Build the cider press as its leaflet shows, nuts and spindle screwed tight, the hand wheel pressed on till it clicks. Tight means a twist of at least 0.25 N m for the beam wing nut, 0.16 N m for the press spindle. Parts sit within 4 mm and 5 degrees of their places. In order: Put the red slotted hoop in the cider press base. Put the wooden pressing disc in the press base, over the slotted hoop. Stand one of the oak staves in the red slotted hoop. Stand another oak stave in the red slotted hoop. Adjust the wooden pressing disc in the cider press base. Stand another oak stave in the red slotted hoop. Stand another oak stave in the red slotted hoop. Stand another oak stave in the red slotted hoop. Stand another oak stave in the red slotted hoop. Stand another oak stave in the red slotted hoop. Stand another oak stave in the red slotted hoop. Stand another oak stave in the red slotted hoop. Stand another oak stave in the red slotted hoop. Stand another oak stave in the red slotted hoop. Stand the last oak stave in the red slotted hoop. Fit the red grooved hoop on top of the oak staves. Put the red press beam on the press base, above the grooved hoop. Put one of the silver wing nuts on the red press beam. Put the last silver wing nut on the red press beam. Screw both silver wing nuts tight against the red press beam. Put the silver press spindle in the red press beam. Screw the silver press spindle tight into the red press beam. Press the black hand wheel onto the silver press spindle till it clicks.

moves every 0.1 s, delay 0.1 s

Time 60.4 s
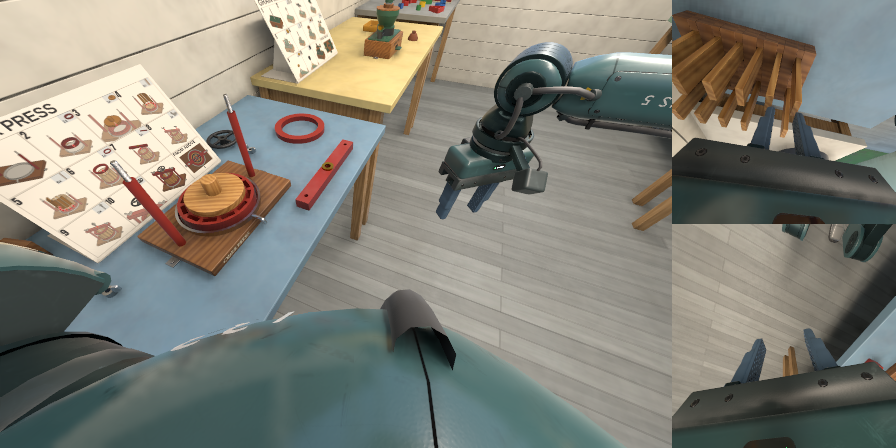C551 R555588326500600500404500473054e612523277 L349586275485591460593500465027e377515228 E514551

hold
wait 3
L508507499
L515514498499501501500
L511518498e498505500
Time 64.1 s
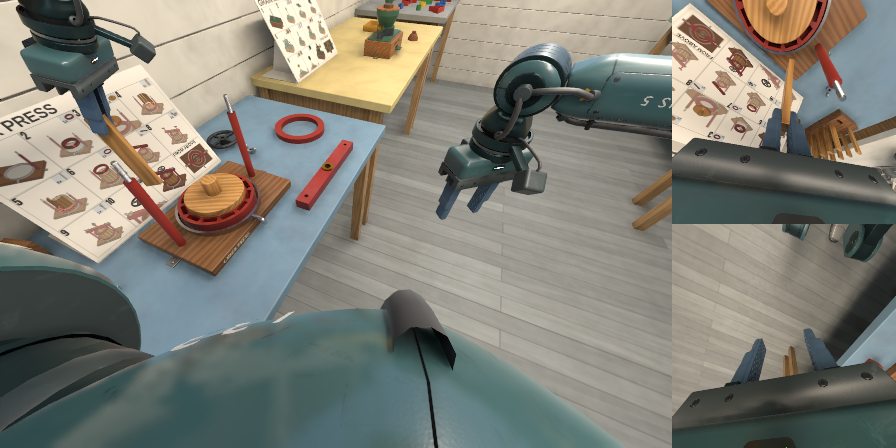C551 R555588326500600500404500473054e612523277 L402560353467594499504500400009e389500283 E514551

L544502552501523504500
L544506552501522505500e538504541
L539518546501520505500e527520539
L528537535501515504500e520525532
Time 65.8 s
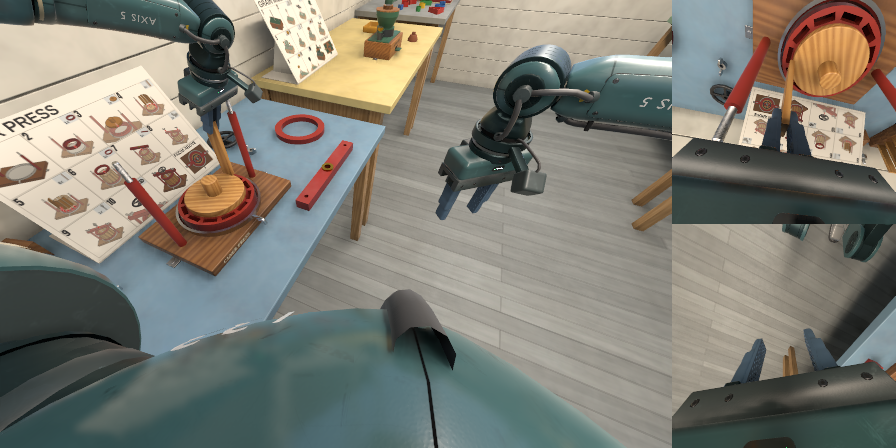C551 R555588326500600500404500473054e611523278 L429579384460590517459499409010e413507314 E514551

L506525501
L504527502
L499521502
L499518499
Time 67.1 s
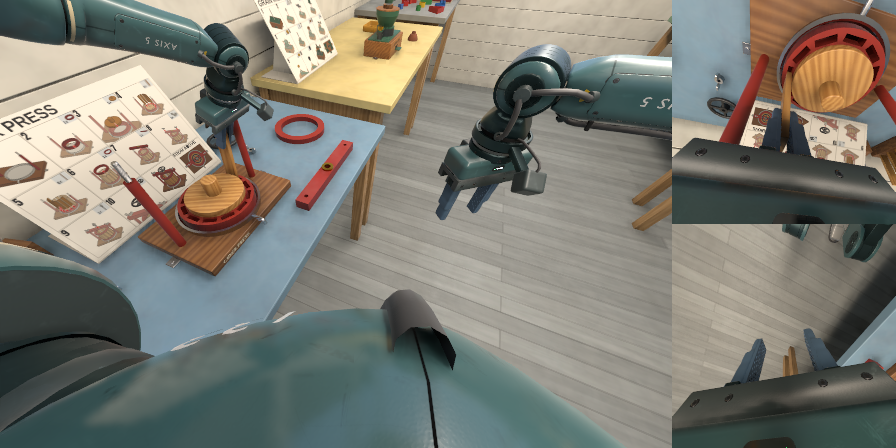C551 R555588326500600500404500473054e612523277 L432588383461591516459499409009e416509316 E514551

L500489500
hold
L500499500
hold
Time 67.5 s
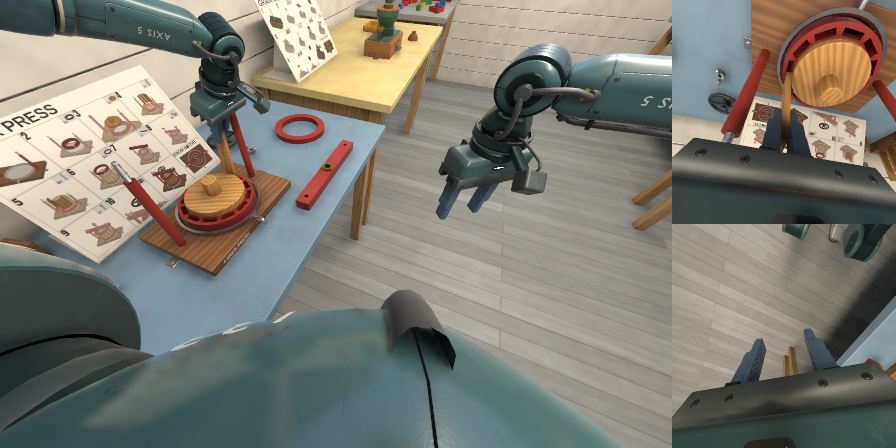C551 R555588326500600500404500473054e612523277 L432585383461591516459499409009e416508315 E514551

hold
hold
hold
L501501500499500497500
L503503500497500494500
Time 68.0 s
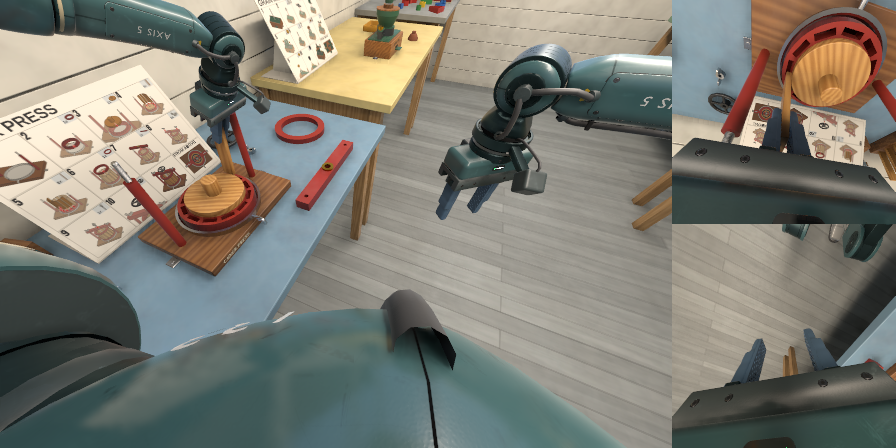C551 R555588326500600500404500473054e612523277 L432585383461591516459499409009e416508315 E514551

L503504500497500493500
L503503499498500494500
L501502499
L500501500499500499500
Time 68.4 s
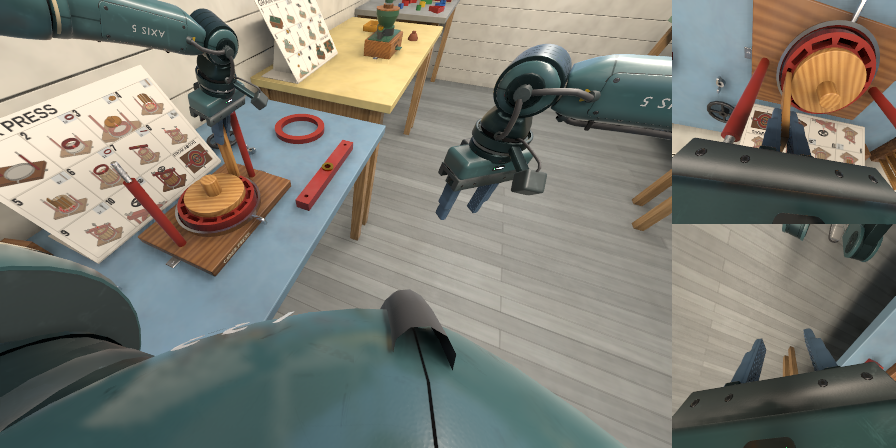C551 R555588326500600500404500473054e612523277 L433586383469594513459499409009e414510314 E514551

hold
hold
hold
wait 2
L498506500
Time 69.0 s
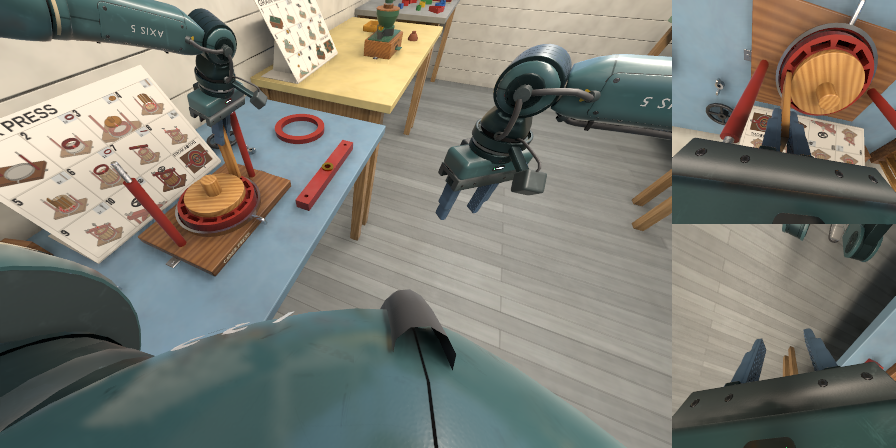C551 R555588326500600500404500473054e612523277 L433586383470595512459499409009e414510315 E514551

L496512501
L496516501
L495522499e498512504
L494530498
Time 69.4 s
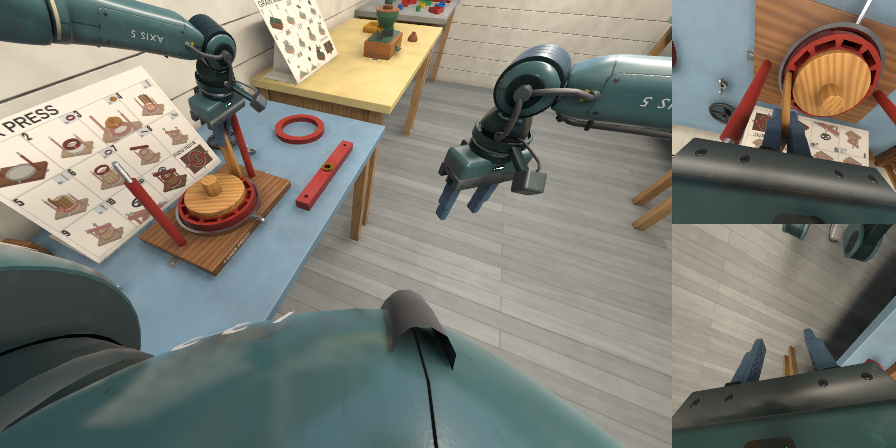C551 R555588326500600500404500473054e611523277 L433588384471594515459502409009e413511315 E514551

L494537496
L493538494
hold
hold
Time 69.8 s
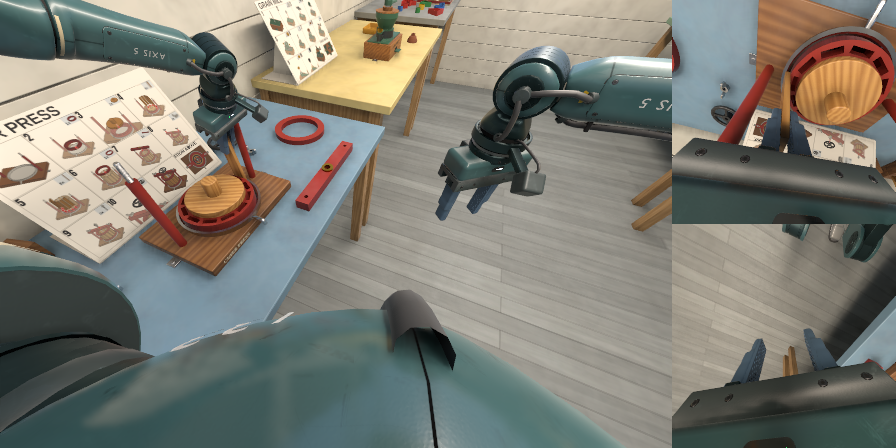C551 R555588326500600500404500473054e611523277 L433594385472594519458506410009e412513316 E514551

hold
L493507494
L493500494
L493493494
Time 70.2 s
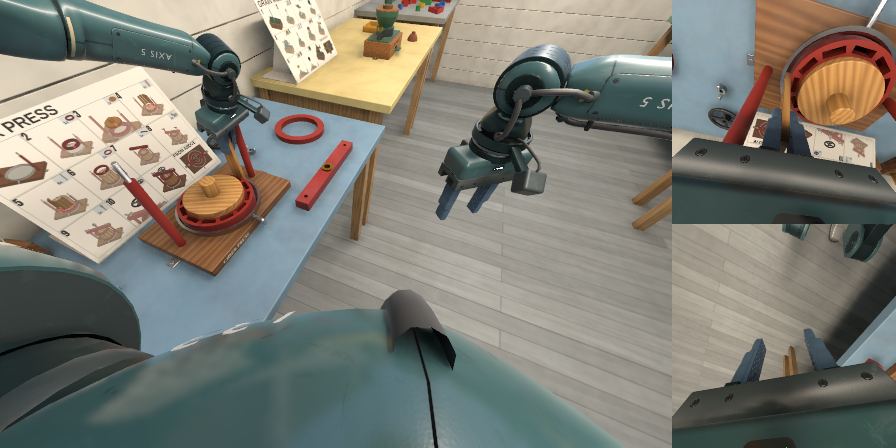C551 R555588326500600500404500473054e611523277 L433594385471594517458503409009e413513316 E514551

L493488494
L494490495
L494496495
hold
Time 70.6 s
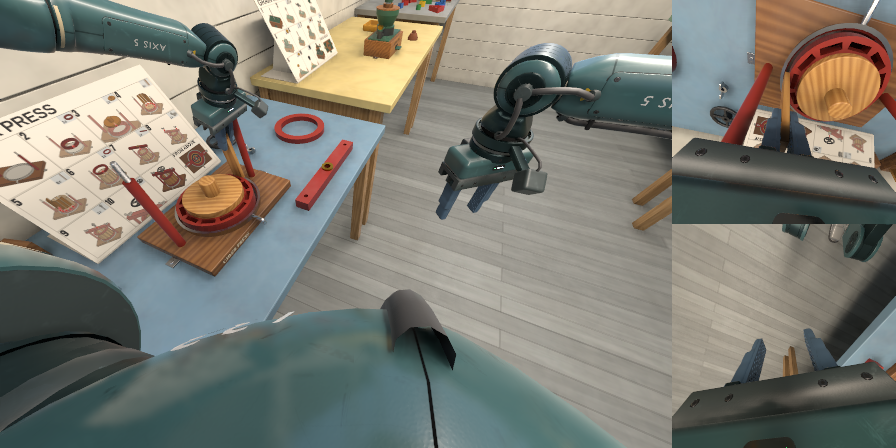C551 R555588326500600500404500473054e611523277 L433591384471594516457503410010e412512315 E514551

L493498495
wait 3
L493496492
L493493489
L493493486
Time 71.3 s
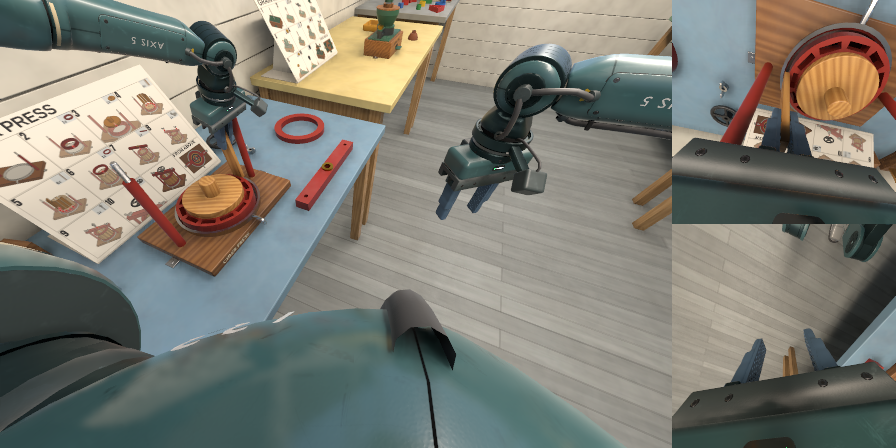C551 R555588326500600500404500473054e611523276 L433589384471594517457503410010e412511314 E514551

L494496488
L499501494499500500500
L500507496
L500514498
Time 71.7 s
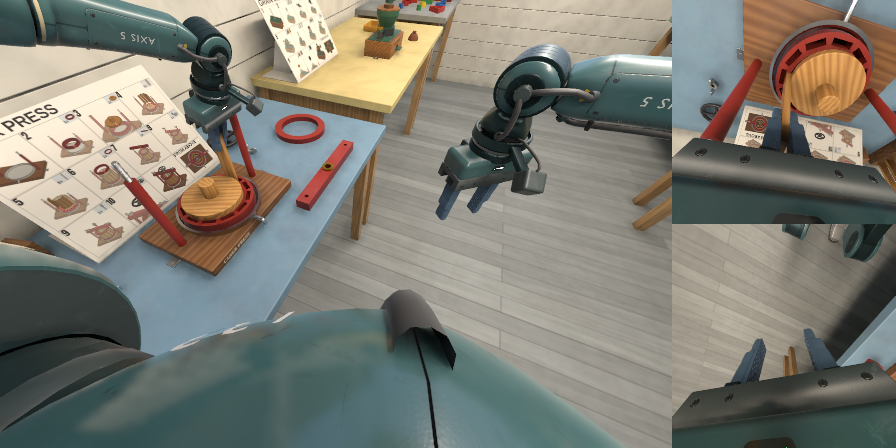C551 R555588326500600500404500473054e612523277 L431589380470595512459499409009e410510313 E514551

L499517500
L499519500
hold
hold
